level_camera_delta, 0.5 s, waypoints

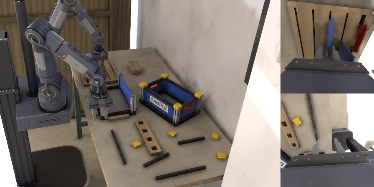R -151 939 1231, 0 100 0, -95 0 -32, 45. L -230 1054 1919, 0 100 0, -95 0 -31, 26. Base. Camera 1086, 2 54 84, 100 -4 0

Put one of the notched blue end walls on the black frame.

R500500500 L501496500500500500474 B500500500
